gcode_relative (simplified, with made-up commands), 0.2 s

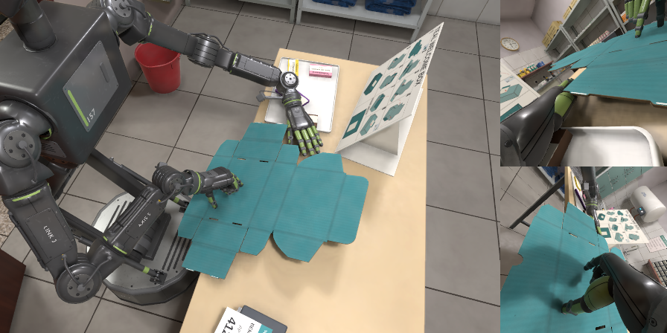R 411 -16 820, 40 -5 -91, 48 86 17, 56, tips 28 -1 126, 16 96 126, 6 44 75, -10 40 66, -21 39 60. L 568 245 762, 22 -44 -87, -47 73 -49, 29, tips 55 -104 74, 27 -143 96, 5 -153 102, -17 -145 97, -40 -121 88. Base. Camera 605 -506 1759, -14 53 -83, 97 26 0

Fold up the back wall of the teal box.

T1 G91 G1 X-1.0 Y0.2 Z4.6 A-0.5 B0.2 C0.5 S51.5
T1 M100 (thumb) -4.6 -5.3 -0.4
T2 G91 G1 X1.6 Y-1.2 Z-0.3 A-0.8 B-0.5 C-0.1 S29.4
